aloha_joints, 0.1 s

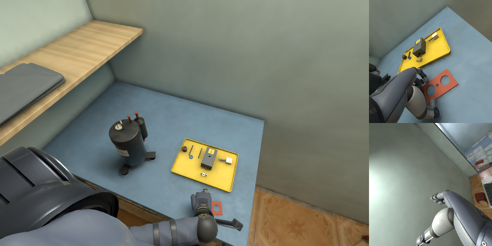R joints 31 120 19 130 -105 68 -15, 428 -343 1634, 94 33 -6, 31 -93 -20, 96, tips 15 -12 123, 21 106 124, 4 106 125, -13 107 122, -28 104 102. L joints -9 10 -48 98 -37 -77 82, 331 75 819, 0 0 -100, -89 -46 0, 29, tips 17 -18 108, 16 -78 108, 6 -45 64, -10 -42 57, -22 -41 52. Torso joints 891. Base. Head 31 50. Camera 116 39 1598, 55 33 -76, 51 -86 0
[-0.165, 0.181, -0.834, 1.711, -0.646, -1.345, 1.437, 0.30, 0.017, -0.018, 0.108, 0.016, -0.078, 0.108, 0.006, -0.045, 0.064, -0.010, -0.042, 0.057, -0.022, -0.041, 0.052, 0.545, 2.092, 0.338, 2.270, -1.836, 1.183, -0.266, 1.00, 0.015, -0.012, 0.123, 0.021, 0.106, 0.124, 0.004, 0.106, 0.125, -0.013, 0.107, 0.122, -0.028, 0.104, 0.102, 0.891, 0.000, 0.000, 0.000, 0.539, 0.869]

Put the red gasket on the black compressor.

[-0.173, 0.185, -0.831, 1.756, -0.645, -1.373, 1.413, 0.14, 0.017, -0.036, 0.101, 0.019, -0.059, 0.101, 0.006, -0.045, 0.064, -0.010, -0.043, 0.057, -0.022, -0.042, 0.052, 0.546, 2.091, 0.338, 2.270, -1.835, 1.184, -0.266, 1.00, 0.015, -0.012, 0.123, 0.021, 0.106, 0.124, 0.004, 0.106, 0.125, -0.013, 0.107, 0.122, -0.028, 0.104, 0.102, 0.891, 0.000, 0.000, 0.000, 0.537, 0.869]
